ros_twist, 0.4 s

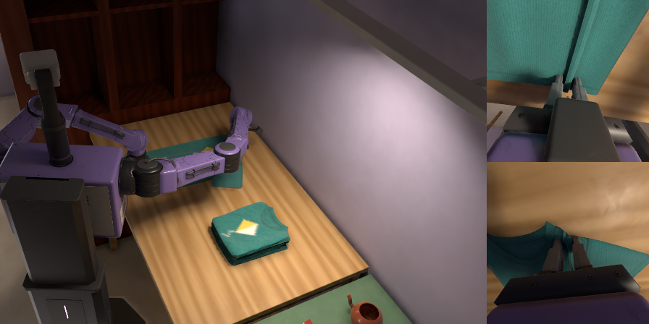R 546 -552 794, 0 0 -100, -90 -43 0, 22. L 365 -161 795, 0 -1 -100, -90 -44 0, 22. Base. Camera -1060 -436 2119, 76 -7 -64, -2 -100 8

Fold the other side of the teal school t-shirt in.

right_twist: {linear: {x: 0.012, y: 0.006, z: 0.000}, angular: {x: 0.00, y: -0.01, z: 0.00}}
right_gripper: {position: 0.012}
left_twist: {linear: {x: 0.013, y: 0.005, z: 0.000}, angular: {x: 0.00, y: 0.00, z: 0.00}}
left_gripper: {position: 0.012}
cmd_vel: {linear: {x: 0.000, y: 0.000}, angular: {z: 0.000}}
